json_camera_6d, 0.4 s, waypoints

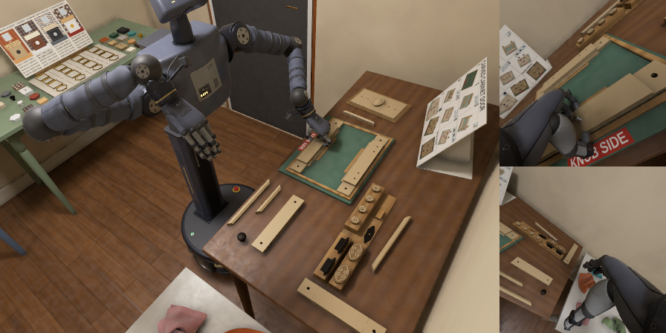R -131 -63 908, 11 68 72, 78 40 -49, 96, tips 15 -12 123, 21 106 124, 4 106 125, -13 107 122, -28 104 102. L 292 -95 1466, 10 68 73, -79 -39 47, 28, tips 15 -18 108, 16 -77 107, 6 -45 63, -10 -43 56, -22 -42 51. Base. Camera 1052, -11 -68 -72
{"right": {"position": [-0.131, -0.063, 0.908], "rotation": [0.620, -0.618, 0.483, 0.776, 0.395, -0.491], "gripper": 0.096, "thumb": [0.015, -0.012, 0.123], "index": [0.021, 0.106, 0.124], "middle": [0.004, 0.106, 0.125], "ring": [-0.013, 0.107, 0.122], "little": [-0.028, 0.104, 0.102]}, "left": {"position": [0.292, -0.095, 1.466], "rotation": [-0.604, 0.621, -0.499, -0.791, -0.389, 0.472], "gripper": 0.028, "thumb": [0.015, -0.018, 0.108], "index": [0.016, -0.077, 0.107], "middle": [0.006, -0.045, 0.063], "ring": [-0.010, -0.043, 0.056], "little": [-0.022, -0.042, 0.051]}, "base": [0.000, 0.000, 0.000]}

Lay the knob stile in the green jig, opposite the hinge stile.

{"right": {"position": [-0.131, -0.063, 0.908], "rotation": [0.620, -0.618, 0.484, 0.776, 0.395, -0.491], "gripper": 0.096, "thumb": [0.015, -0.012, 0.123], "index": [0.021, 0.106, 0.124], "middle": [0.004, 0.106, 0.125], "ring": [-0.013, 0.107, 0.122], "little": [-0.028, 0.104, 0.102]}, "left": {"position": [0.293, -0.094, 1.470], "rotation": [-0.601, 0.623, -0.500, -0.794, -0.394, 0.464], "gripper": 0.013, "thumb": [0.016, -0.034, 0.102], "index": [0.019, -0.059, 0.102], "middle": [0.006, -0.044, 0.063], "ring": [-0.010, -0.043, 0.055], "little": [-0.021, -0.041, 0.051]}, "base": [0.000, 0.000, 0.000]}
